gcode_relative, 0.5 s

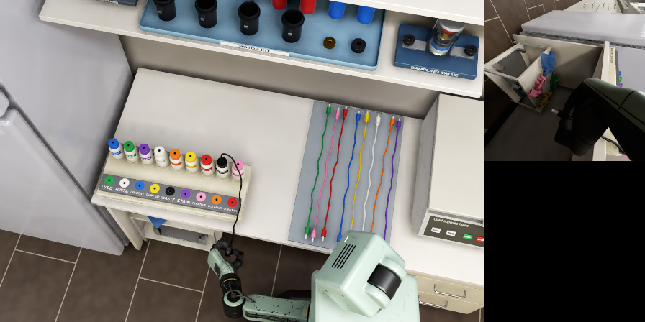R 334 304 651, 77 -40 -50, 43 90 -6, 1, tips 23 39 128, 26 68 129, 8 52 89, -14 48 79. Base. Camera -177 210 2530, 41 4 -91, 6 -100 -2

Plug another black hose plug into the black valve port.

G91 G1 X0.0 Y0.0 Z0.0 A0.0 B0.0 C0.0 S0.0
M100 (thumb) 2.0 16.6 -7.6
M100 (index) 2.3 -14.4 -7.0
M100 (middle) 0.0 0.1 -5.7
M100 (ring) 0.0 0.1 -3.7
